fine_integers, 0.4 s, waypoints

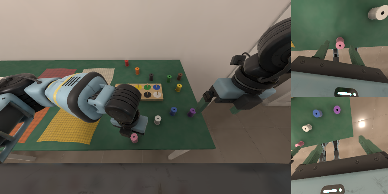R 362 -236 200, 0 0 -100, 0 -100 0, 110. L 332 52 78, 1 0 -100, -28 -96 0, 60. Base. Head 0 52. Camera 197 0 480, 62 0 -79, 0 -100 0
36188,-23575,19994,-31413,-5,-10,11000,33209,5151,7819,-31089,4446,-86,6032,0,0,0,6,9060

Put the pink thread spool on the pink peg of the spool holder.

36200,-23575,19994,-31414,-6,-12,11000,32766,5087,1689,-31108,4454,-8,6032,7,9,-3,11,9060
